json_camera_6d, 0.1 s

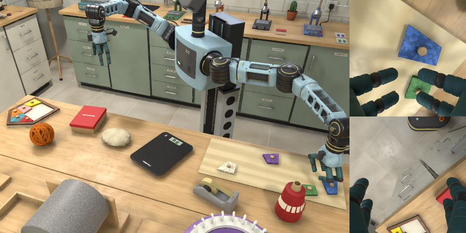R -363 -296 1501, 0 81 58, 45 52 -72, 112, tips 19 -66 131, 19 66 131, -19 66 131, -19 -66 131. L 525 216 1083, -6 82 57, 17 57 -80, 23, tips 18 20 109, 19 -20 109, -19 -20 109, -19 19 109. Base. Camera 851, 0 -81 -58
{"right": {"position": [-0.363, -0.296, 1.501], "rotation": [0.892, -0.262, 0.369, 0.452, 0.522, -0.723], "gripper": 0.112, "thumb": [0.019, -0.066, 0.131], "index": [0.019, 0.066, 0.131], "middle": [-0.019, 0.066, 0.131], "ring": [-0.019, -0.066, 0.131]}, "left": {"position": [0.525, 0.216, 1.083], "rotation": [0.984, -0.051, 0.168, 0.167, 0.574, -0.801], "gripper": 0.023, "thumb": [0.018, 0.020, 0.109], "index": [0.019, -0.020, 0.109], "middle": [-0.019, -0.020, 0.109], "ring": [-0.019, 0.019, 0.109]}, "base": [0.000, 0.000, 0.000]}

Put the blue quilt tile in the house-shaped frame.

{"right": {"position": [-0.363, -0.296, 1.501], "rotation": [0.892, -0.262, 0.369, 0.452, 0.521, -0.724], "gripper": 0.112, "thumb": [0.019, -0.066, 0.131], "index": [0.019, 0.066, 0.131], "middle": [-0.019, 0.066, 0.131], "ring": [-0.019, -0.066, 0.131]}, "left": {"position": [0.524, 0.216, 1.083], "rotation": [0.984, -0.053, 0.167, 0.167, 0.572, -0.803], "gripper": 0.023, "thumb": [0.018, 0.020, 0.109], "index": [0.019, -0.020, 0.109], "middle": [-0.019, -0.019, 0.109], "ring": [-0.019, 0.019, 0.109]}, "base": [-0.017, 0.019, 0.000]}
